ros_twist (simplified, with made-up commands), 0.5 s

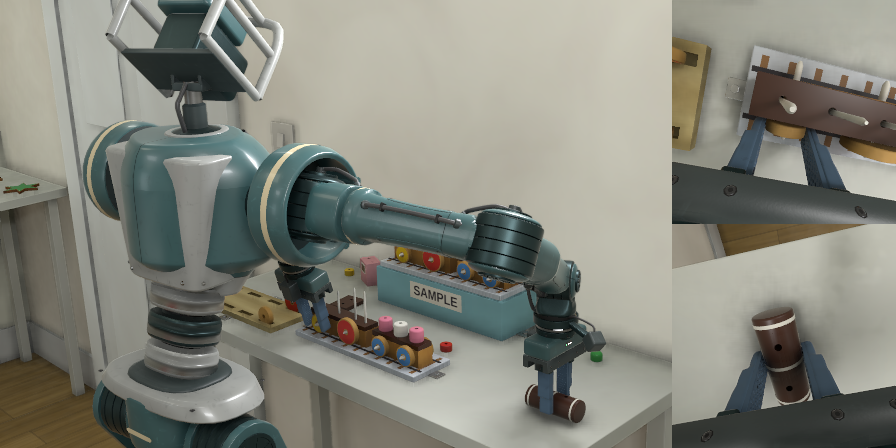R 331 -467 24, -1 0 -100, -100 7 1, 37. L 328 60 38, 27 -3 -96, -10 -100 0, 39. Base. Camera -914 -1175 762, 70 66 -29, 67 -74 -6

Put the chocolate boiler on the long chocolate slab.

right_twist: {linear: {x: 0.006, y: 0.079, z: 0.078}, angular: {x: 0.00, y: 0.00, z: 0.00}}
right_gripper: {position: 0.034}
left_twist: {linear: {x: -0.002, y: 0.000, z: 0.008}, angular: {x: 0.00, y: 0.00, z: 0.00}}
left_gripper: {position: 0.050}
cmd_vel: {linear: {x: 0.000, y: 0.000}, angular: {z: 0.000}}
